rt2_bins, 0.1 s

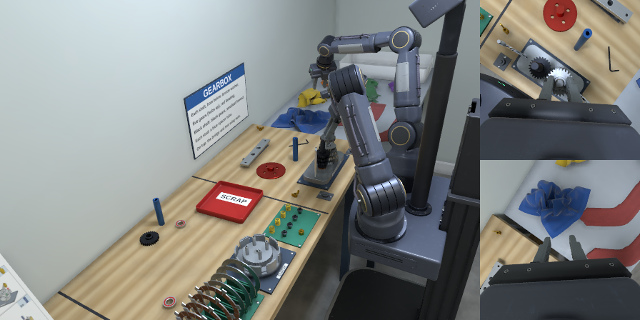R 496 -454 205, 26 -31 -91, -76 -64 0, 37. L 337 -125 148, 35 20 -91, 51 -86 0, 25. Base. Camera -97 1165 860, 47 -71 -52, -86 -51 -9

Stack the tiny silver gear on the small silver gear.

0 128 128 128 128 128 128 169 128 128 125 128 128 128 252 128 128 128
